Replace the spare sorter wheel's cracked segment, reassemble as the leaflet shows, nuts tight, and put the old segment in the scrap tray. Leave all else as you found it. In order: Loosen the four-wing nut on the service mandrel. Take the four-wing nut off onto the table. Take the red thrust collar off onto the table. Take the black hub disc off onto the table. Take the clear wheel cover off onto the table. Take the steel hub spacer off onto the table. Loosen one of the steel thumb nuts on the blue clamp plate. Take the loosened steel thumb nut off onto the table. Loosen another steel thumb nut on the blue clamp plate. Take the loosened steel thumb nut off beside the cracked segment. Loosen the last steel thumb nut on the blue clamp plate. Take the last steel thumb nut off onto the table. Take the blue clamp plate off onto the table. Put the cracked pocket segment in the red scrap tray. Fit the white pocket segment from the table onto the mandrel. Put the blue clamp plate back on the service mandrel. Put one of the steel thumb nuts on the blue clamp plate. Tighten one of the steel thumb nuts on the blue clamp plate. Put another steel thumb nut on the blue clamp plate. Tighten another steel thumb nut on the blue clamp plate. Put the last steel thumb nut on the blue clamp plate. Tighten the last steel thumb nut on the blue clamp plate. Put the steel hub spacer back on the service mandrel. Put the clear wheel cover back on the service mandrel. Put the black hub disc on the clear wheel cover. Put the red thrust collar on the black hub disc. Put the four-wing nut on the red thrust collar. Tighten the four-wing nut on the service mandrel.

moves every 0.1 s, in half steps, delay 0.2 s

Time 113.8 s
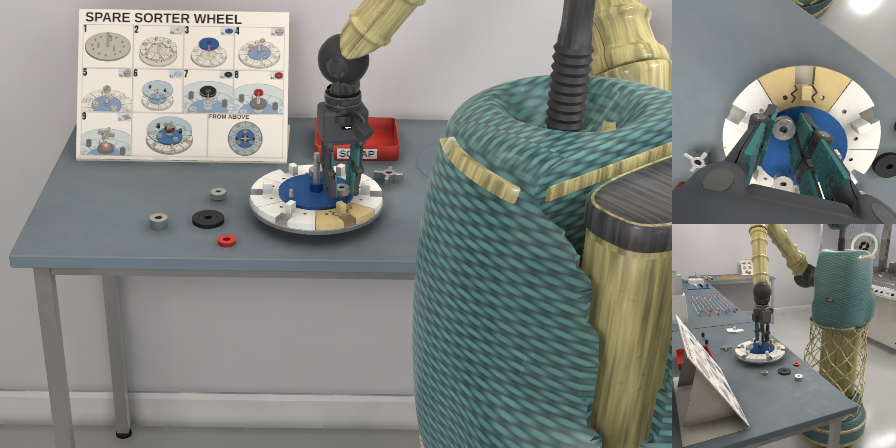C528 R504720696500600501406500465026e576570668

R500500500498386500500
R500500500498384500500e558554553
R500500500498384500500
R500500500498388500500e547552542
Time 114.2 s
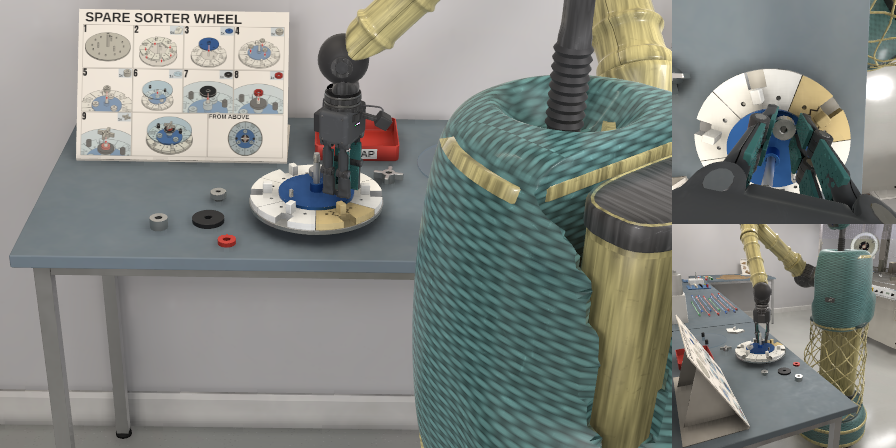C528 R504720696500600501466501406026e590580681

R500500500498388500500
R500500500496390500500e539550533
R500500500496390500500
R500500500498392500500e528546526
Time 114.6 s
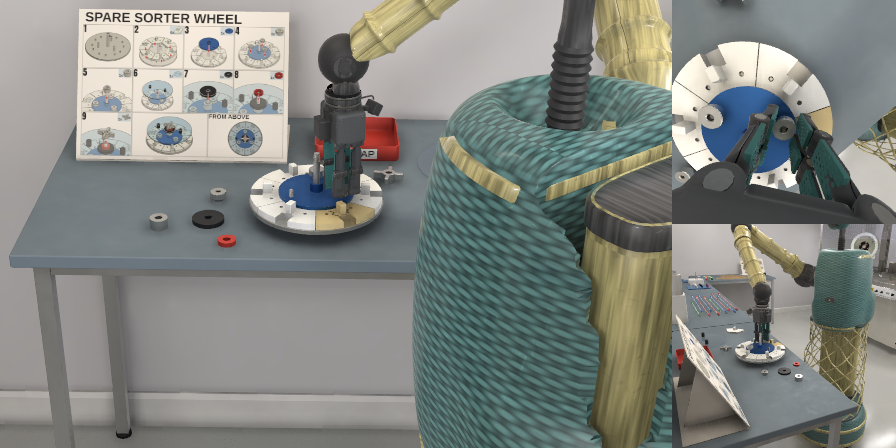C528 R504720696500600501548501412026e600590689

R500500500498392500500
R500500500498396498500e522542522
R500500500498394498500
R500500500498394498500
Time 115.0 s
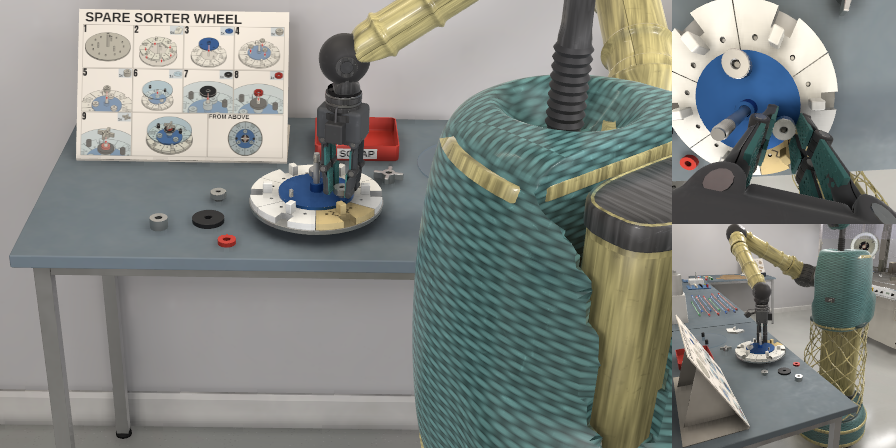C528 R504720696499600500597501474026e606599695

R500500500498394498500e515532515
R500500498498394498500
R500500498498394498500e511530513
R500500498500398498500
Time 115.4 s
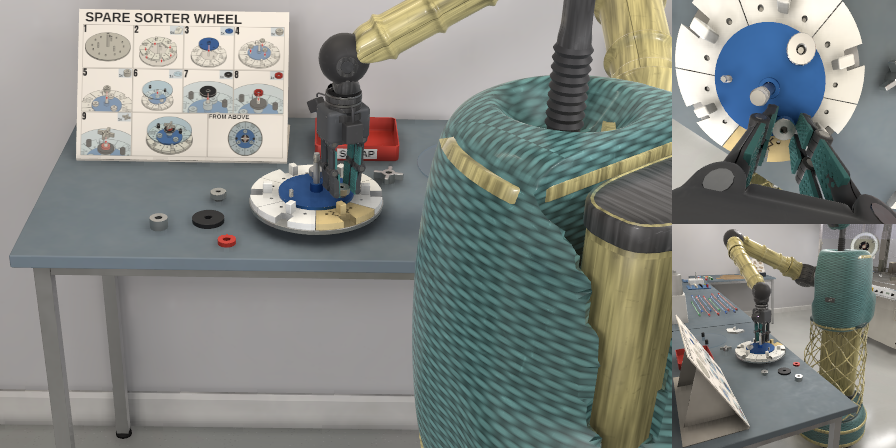C528 R504719696499600500586500551026e611607699

R500500498500414498500e507522509
R500500500500436498500
R500500500500466498500
R500500500500488498500
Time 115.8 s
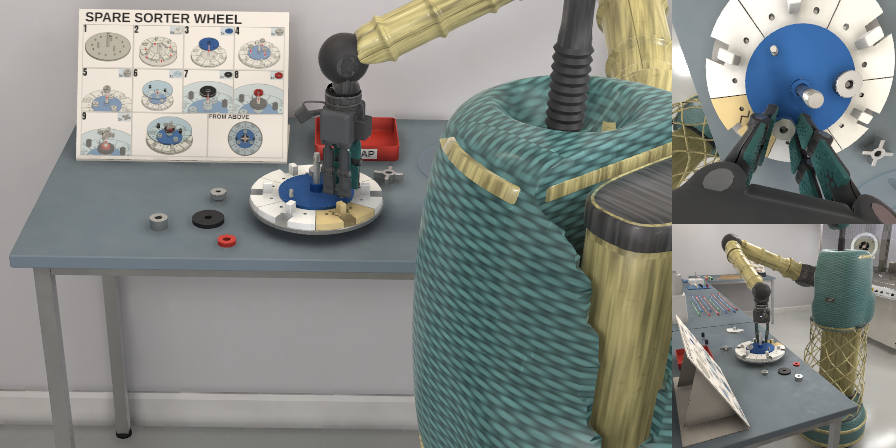C528 R504719696500600500535500594026e613612701

hold
hold
R500500500500502500510
R500500500500502500508
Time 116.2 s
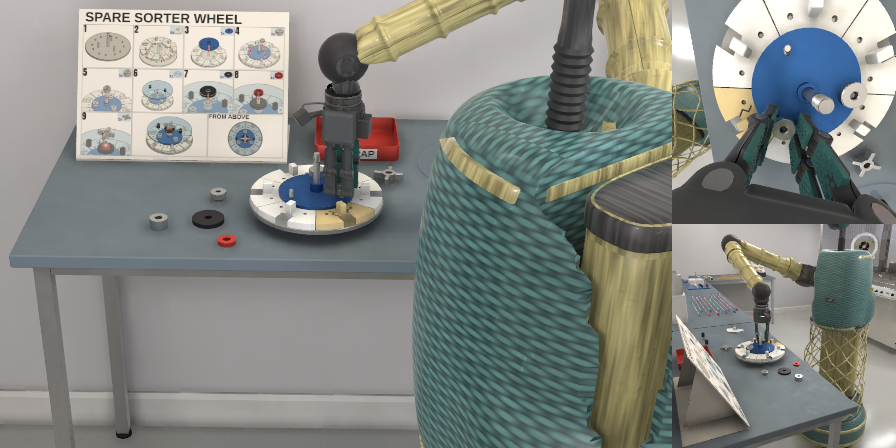C528 R504719696500600500524500597026e614613701

hold
hold
R498500496500504498500
R498500496500524498500
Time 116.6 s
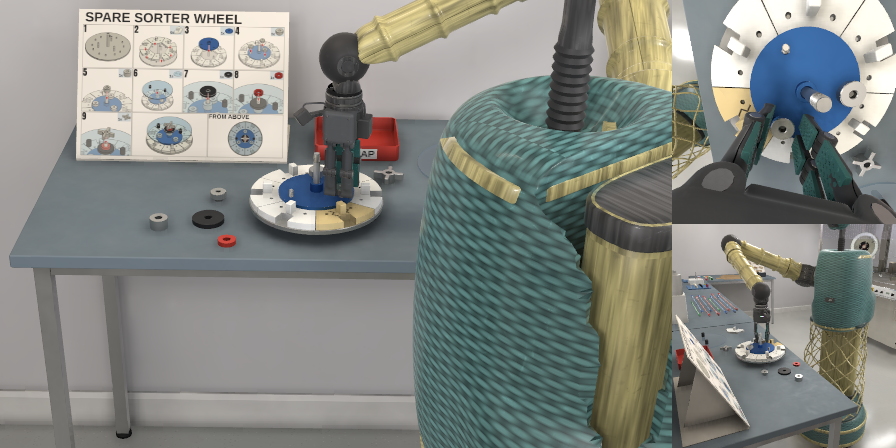C528 R504720696499600500525500597035e614613701

R498500498500548500500e494490498
R500498500500576500500
R502498500500596500500e493478491
R500498500502604500500
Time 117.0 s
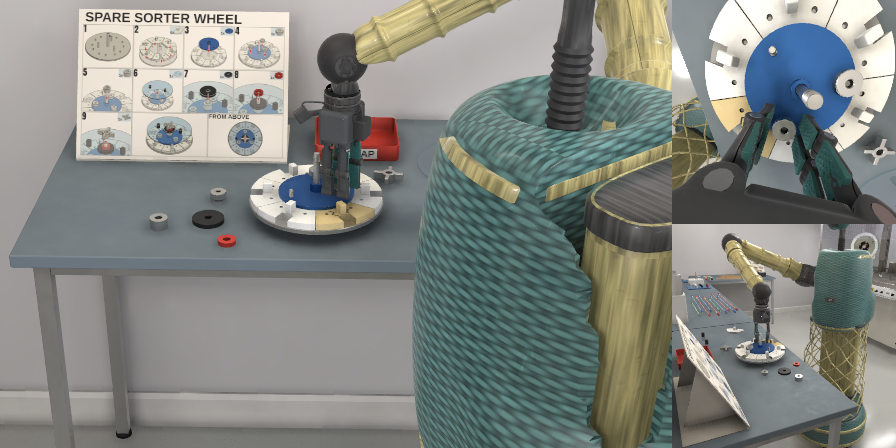C528 R504720696500600500548500588035e612612701

R500500498502606500500e487472487
R500498498502606500500
R500500498500606500500e483470487
R498498500500606500500
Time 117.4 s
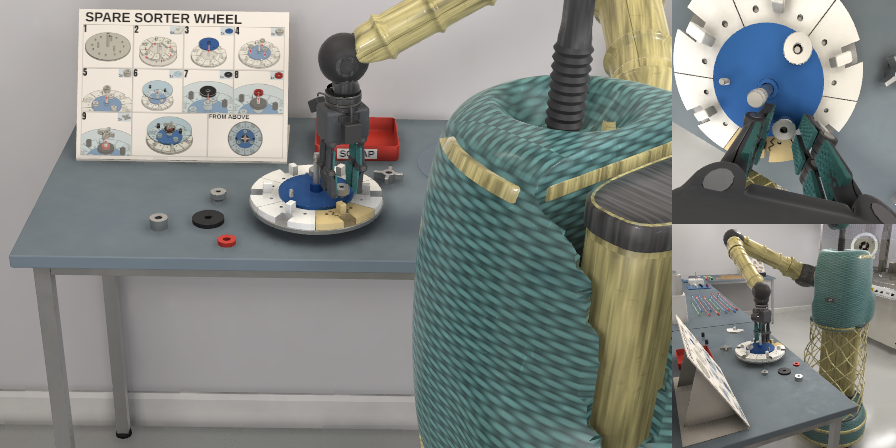C528 R504720696500600500596500529035e610606698

R500500500500606500500e479470484
R500500500502606500500
R500498500500608500500e474462478
R498498498500610500500e470460475
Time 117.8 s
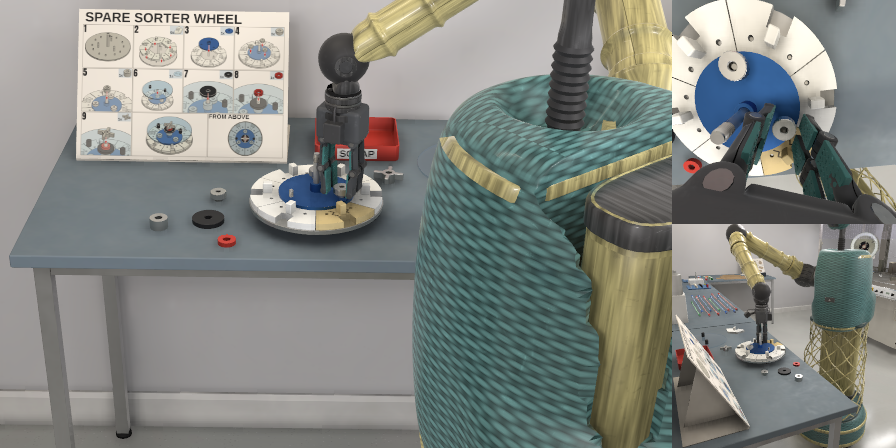C528 R504720696500600500588500452035e606599695

R500498498500610498500
R500498500502610498500e462456469
R500498500502614500500
R500500500500616500500
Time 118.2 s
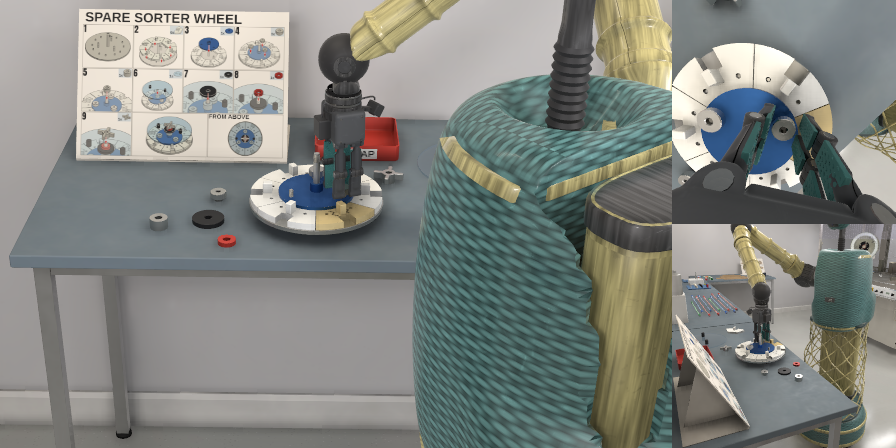C528 R504720696500600500524500403035e600590690

R500500500500616500500e450452456
R498498500502616500500
R500498498502616498500e442454449
R500498498500616498500
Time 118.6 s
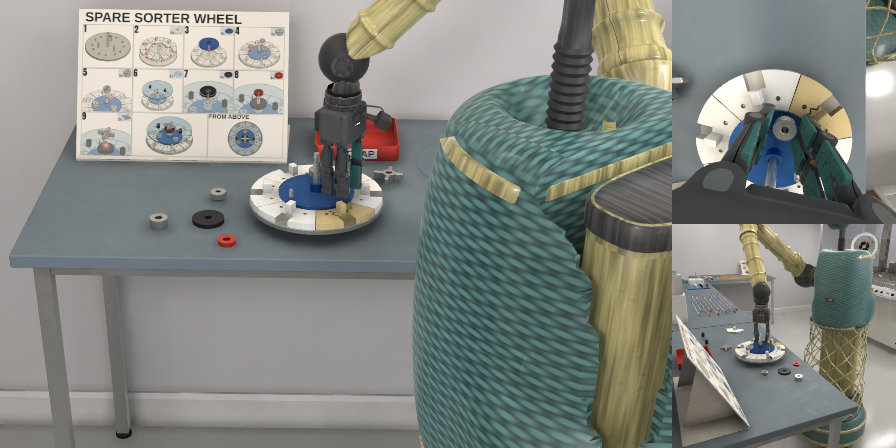C528 R504720696500600500442500419035e590580681

R500500500500616500500
R498500500502614500500e435464442
R498498498502616500500
R500498500500616500500
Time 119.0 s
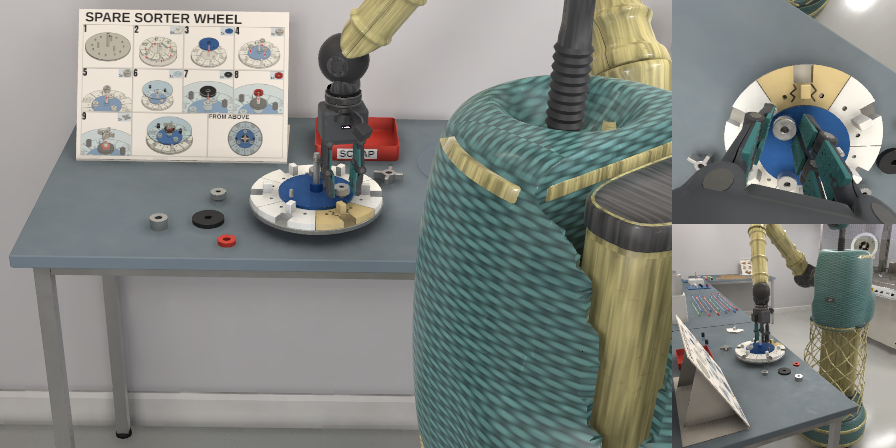C528 R504720696500600500400500492035e577571669

R500500500500616500500
R500500500500614498500e435484442
R500498500502614498500
R500498500502616500500e437492443
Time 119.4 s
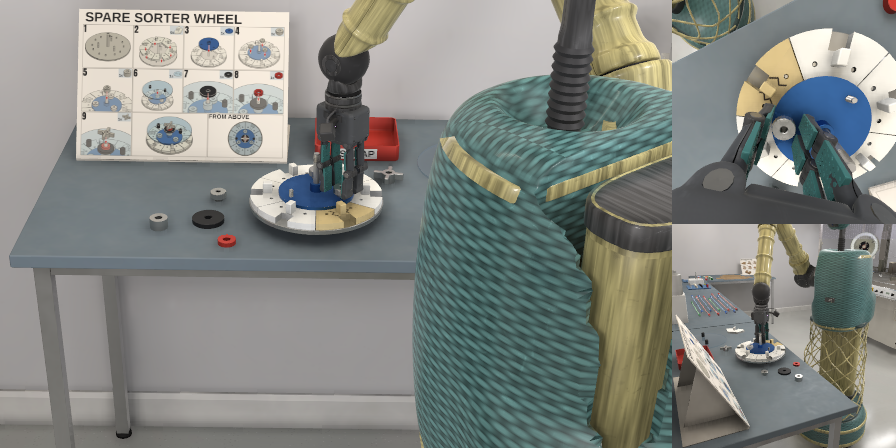C528 R504720696500600500430500571035e562565657

R500500498502616500500
R500502500500610500500
R498500500500590500500e451504458
R498500500500566500465
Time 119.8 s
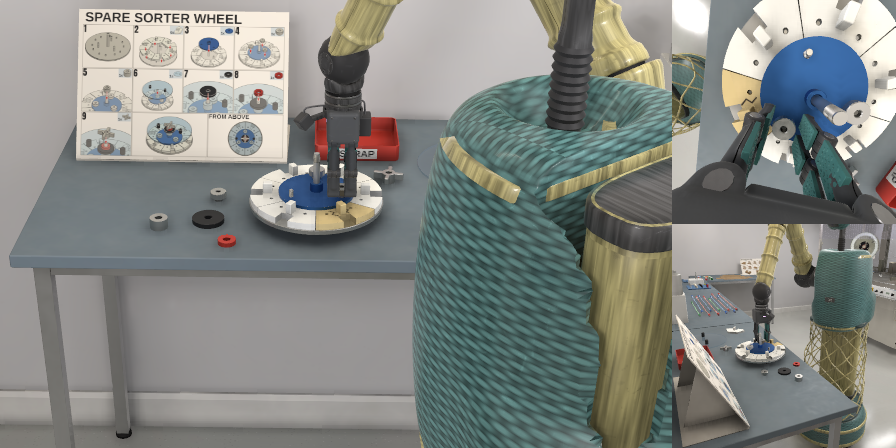C528 R504720696500600500509500600035e548563644

R500500500500534500500
R502500500500510498500
hold
R500500500500496500500
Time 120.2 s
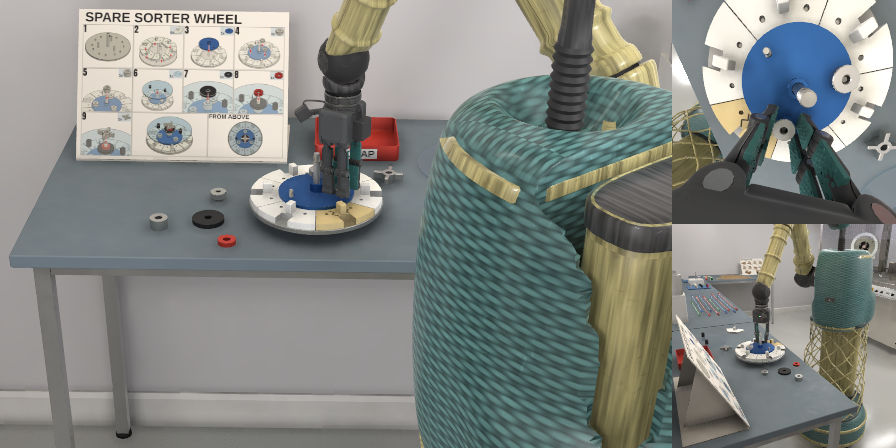C528 R504720696500600500548501588027e540564637

R500500500500476500500
R500500500500448500500
R500500500500418500500e551494542
R502500500500396500500
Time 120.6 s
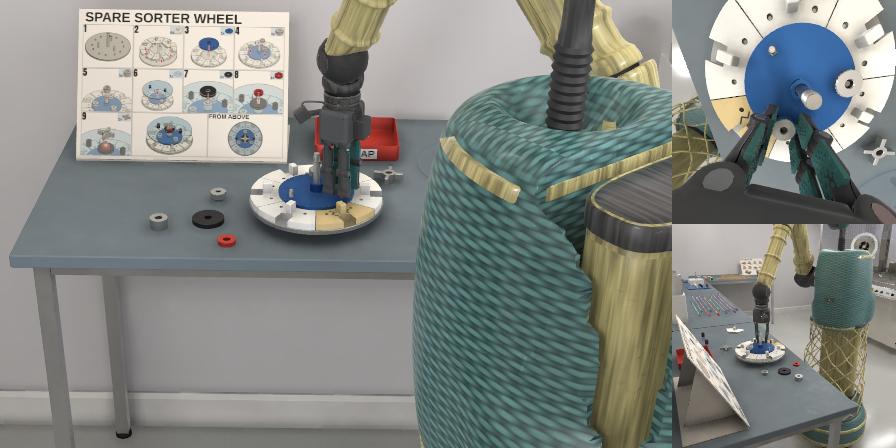C528 R504720696500600500537500593026e541564638

R502500500498388502500
R502500500498384502500e573504564
R502500500498382502500
R502500500498384500500e575516566
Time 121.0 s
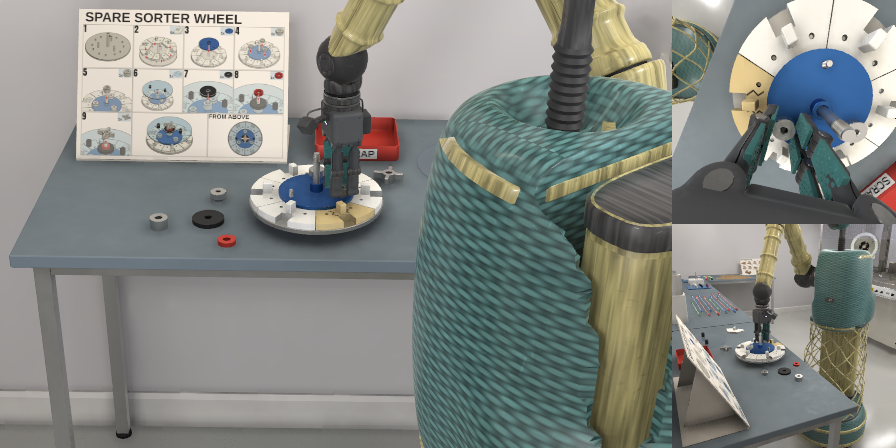C528 R504720696500600500462500592026e552564647

R500500500498386500500
R500500500496386500500
R500500502496386500500
R500500502498384500500e575538566
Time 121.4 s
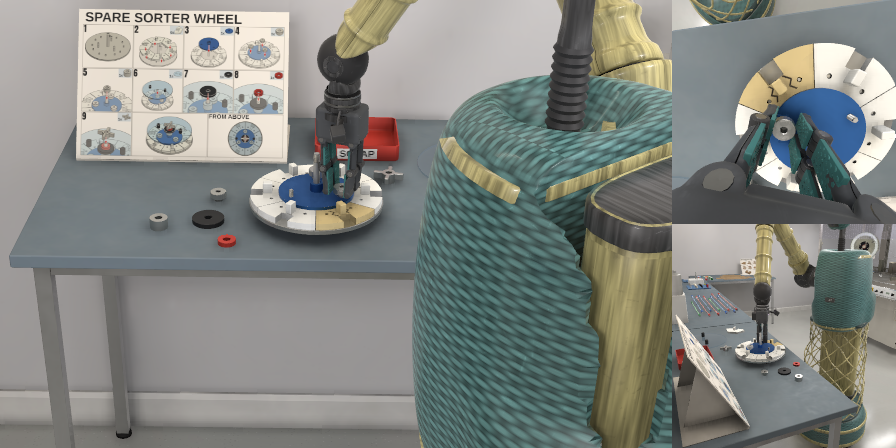C528 R504719696500600501405500530026e567566660

R500500500498384500500
R500500500498384500500
R500500500498384500500e565548558
R500500500498384500500
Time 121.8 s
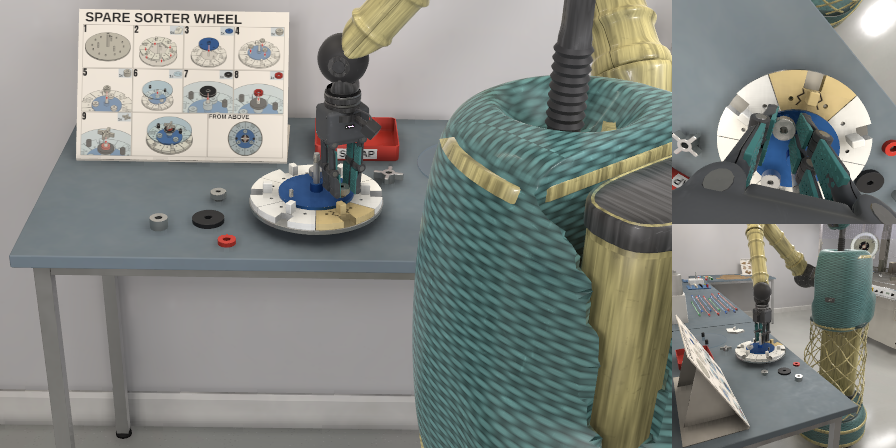C528 R504719696500600500415500447026e581573673

R500500500498384500500e560554553
R500500500498386500500
R500498500496388500500
R500498500496388500500e545552536
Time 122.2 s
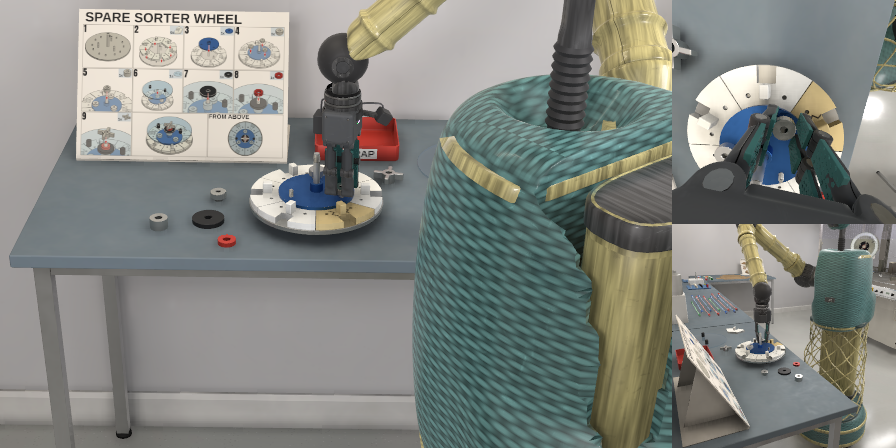C528 R504719696500600501486501401026e594583684

R500498500498388500500
R500496500498388500500e536548529
R500496500498392500500
R500494500498394500500e528540522
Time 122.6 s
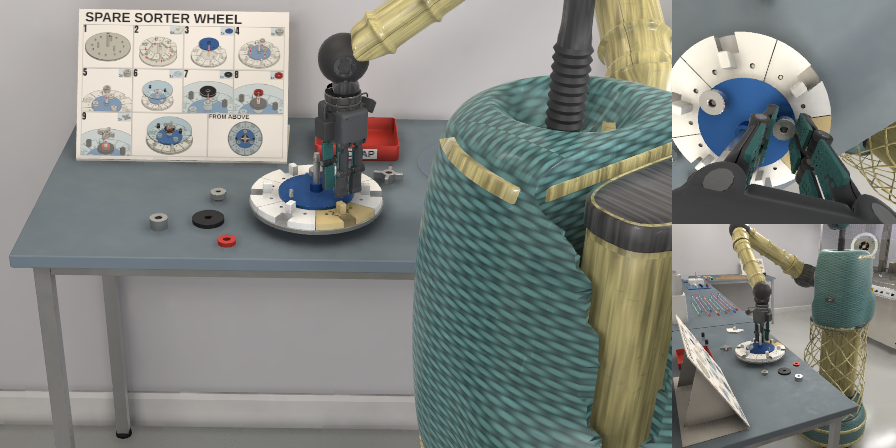C528 R504719696500600501565501424026e602593691

R500494500498394500500
R500492500498394500500e521534518
R500492498498394498500e519532516
R500492498498394498500e517530513
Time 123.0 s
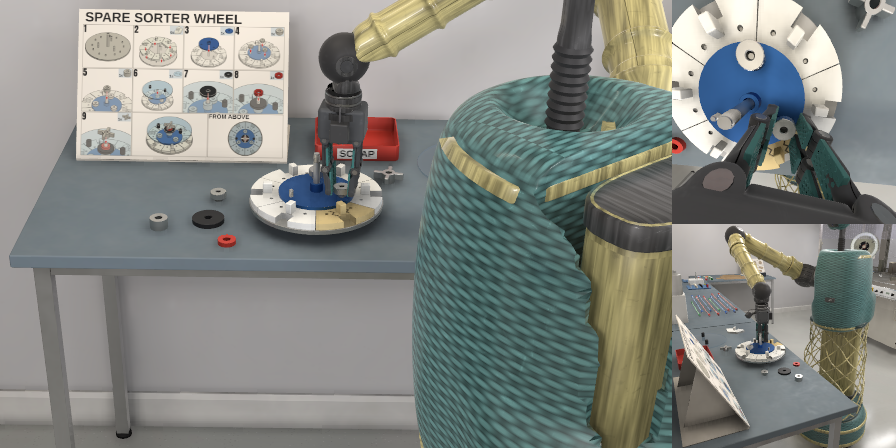C528 R504719696500600500600500493026e608602696

R500490498498394500500e515528511
R500490498498394500500e515526511
R500490498500398500500e513522509
R500496498500414500500e509520507
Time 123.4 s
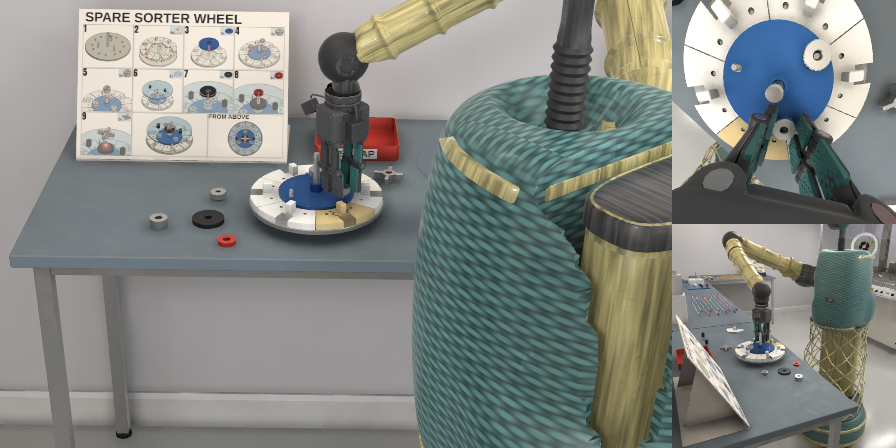C528 R504719696500600500575500566026e612609700

R500502498500436500500
R498502498498466500500
R498500498500488498500
hold
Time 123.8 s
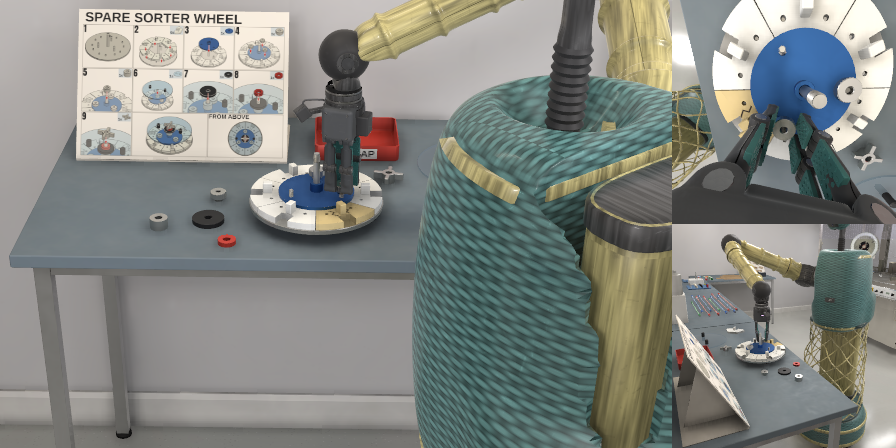C528 R504718696500600500527500596026e614613701

R498498498500500500500
hold
hold
R500484498500506500500
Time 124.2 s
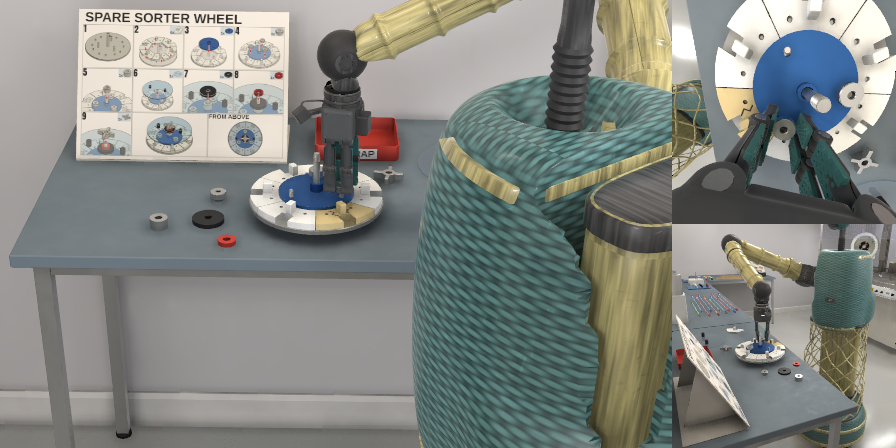C528 R504718696500600500525500597026e614613701

R500466500500514500500
R502442500500538500500e513472487
R502428498500564500500e514460481
R502420496500582500500e512448475
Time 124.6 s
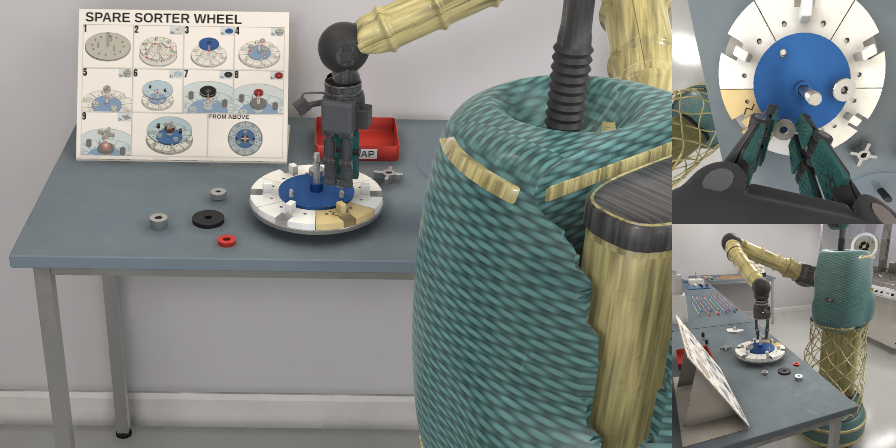C528 R504713696500600500533500595026e615611700

R511424493500590498500e514444471
R534442479500596498500e533448469
R557468465502598500500e551456468
R574486456502600500500e561460467
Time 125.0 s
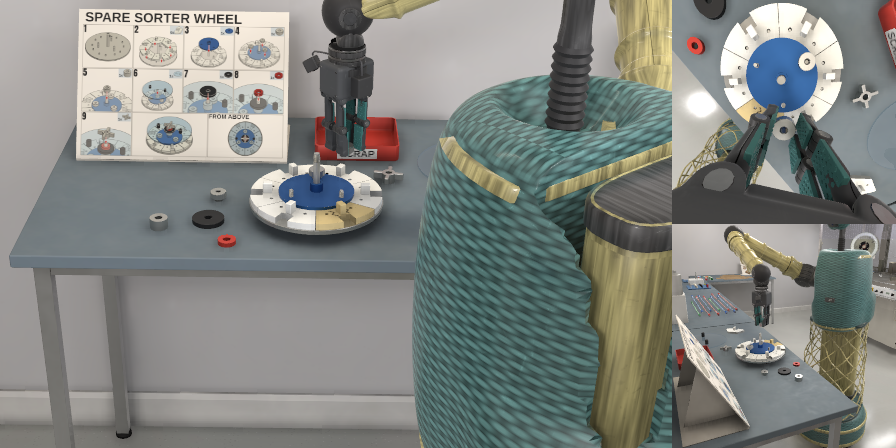C528 R506697695500600500582500558026e618601695

R580494454500598498500e565466467
R578502452498598498500
R574512454498598498500
R559528463500598498500e518446457
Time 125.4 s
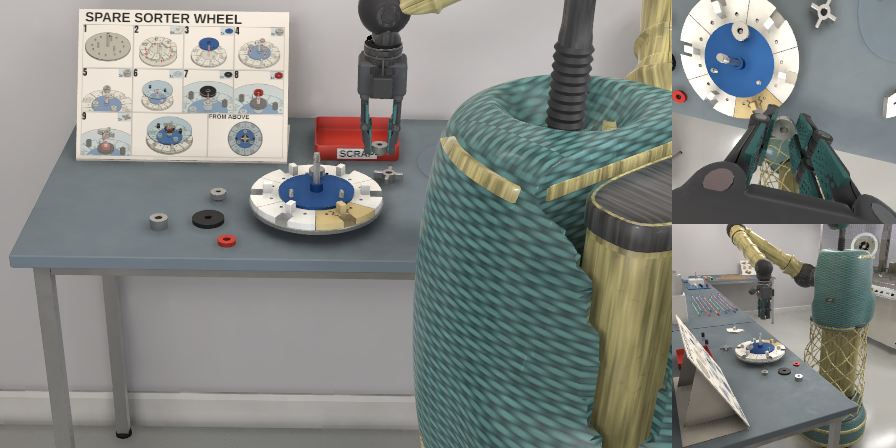C528 R522695685500600500599501487026e631593688

R542544473500598498500e485438459
R526562482500598498500e462450473
R513578491500598500500e439468491
R506588499502596500500e420478501
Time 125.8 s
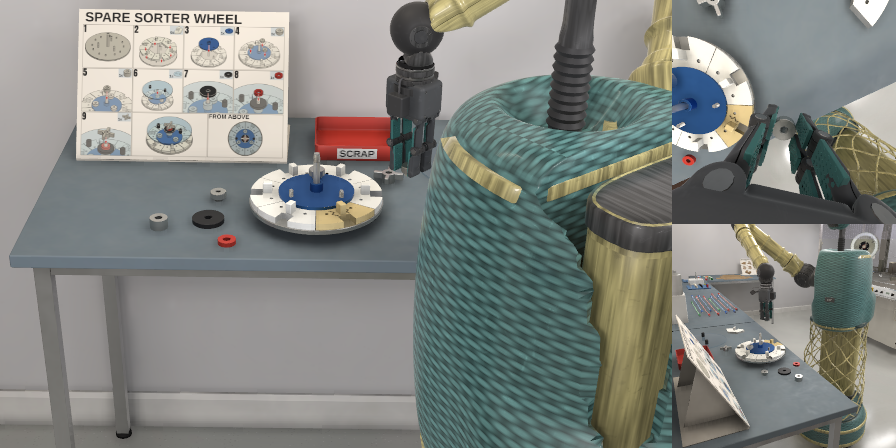C528 R534702678500600500565500424026e636583680

R502592500502594500500e407484504
R500584498502586500500e407492504
R498566498502564500500e423496504
R500546498500538500500e444500503
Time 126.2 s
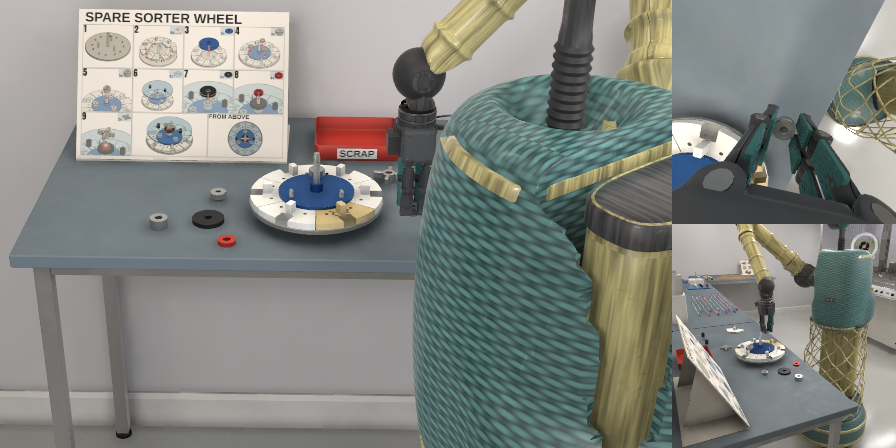C528 R535722678500600500500500400026e620577679

R502532500500518500500e465504505
R498520500e480506504
R498510498
hold
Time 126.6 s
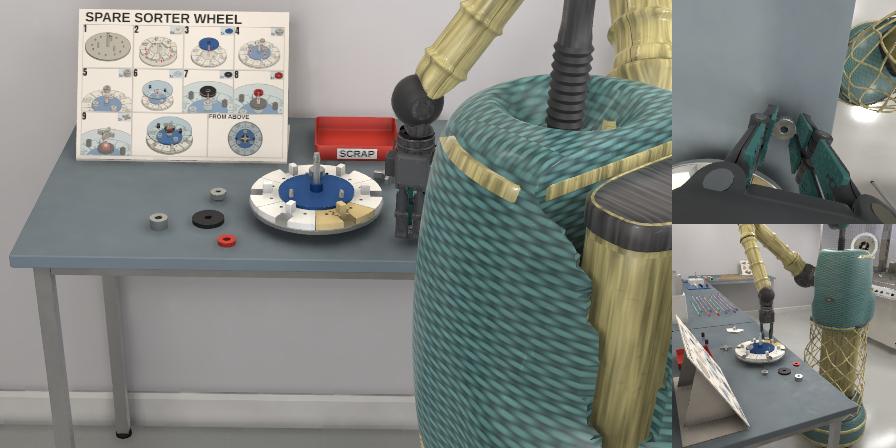C528 R535731678500600500474500403026e607577680

hold
hold
R500500500500500500519
hold
hold
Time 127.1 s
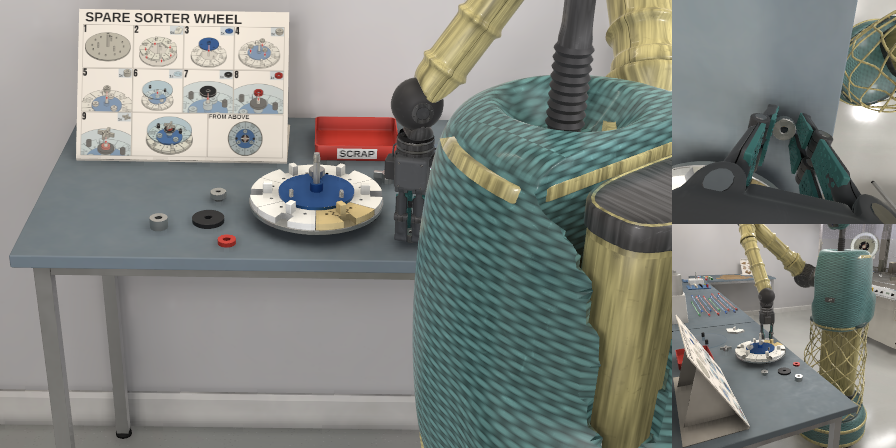C528 R535732678500600500474500403026e605578681

hold
hold
hold
R500484500500504500500
R500468500500514500500
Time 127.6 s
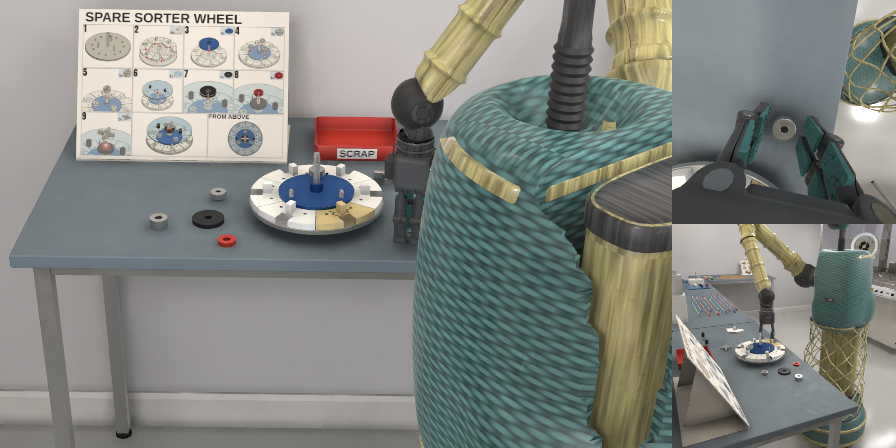C528 R535732678500600500474500403045e605578681

R500446498500542500500
R498430498500568500500e520446452
R498414500502588500500e519436435
R498408502502598500500e514430425
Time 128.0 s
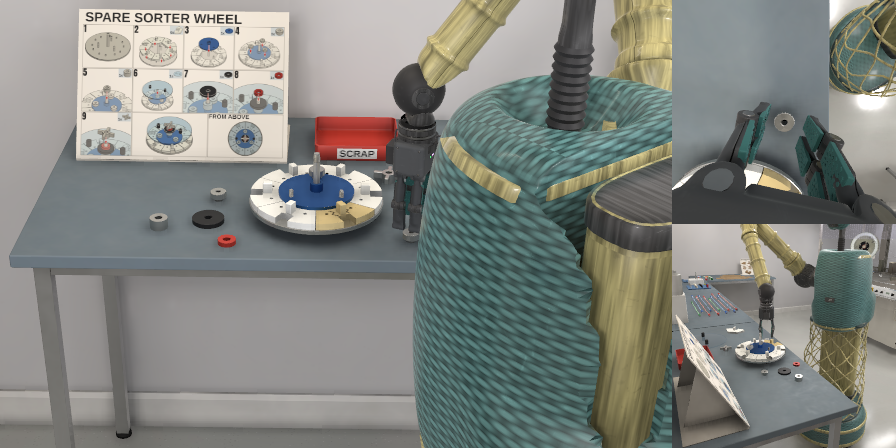C528 R535724678500600500454500411045e608573677

R494414505500600500500e501434422
R485424511500600500489e484442426
R472442524500602498500e459454438
R457460537500602498500
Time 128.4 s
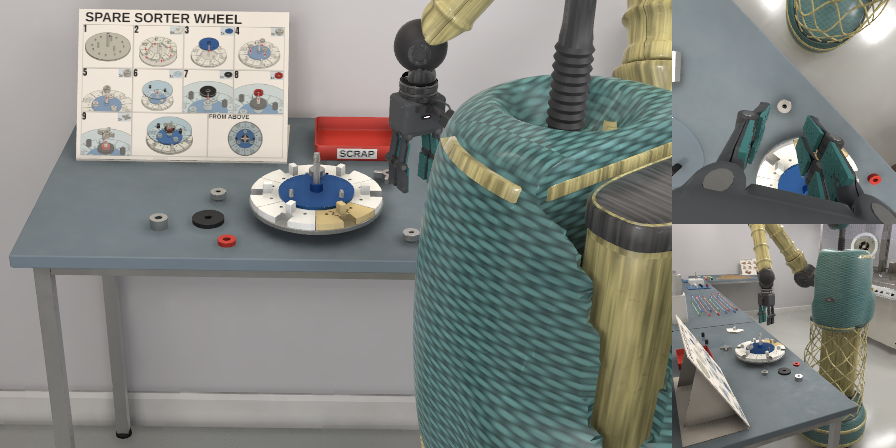C528 R534705678499600500407500463045e611559661

R444480551500602500500
R433492559500600500500e398494477
R431498560500600500500e393506483
R431502562502600500500e391512483
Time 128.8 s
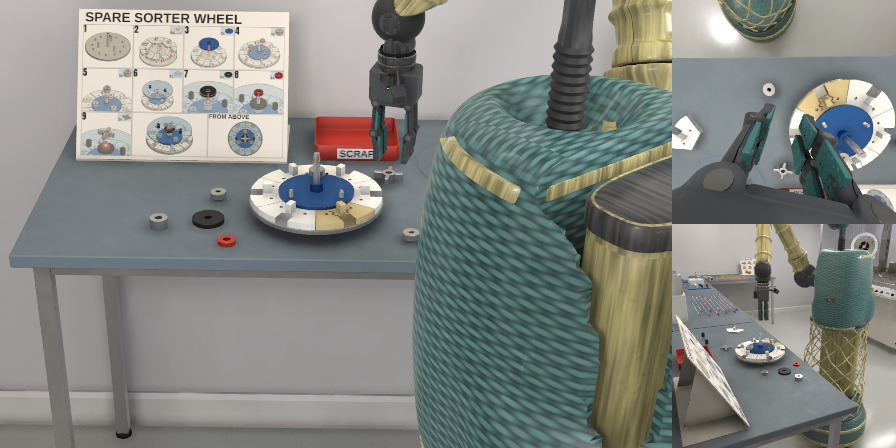C528 R524698687500600500408500539034e597551650

R429502562502600500500
R429500562502600500500
R429500562502600500500e391528479
R431502560502598500500e397534481
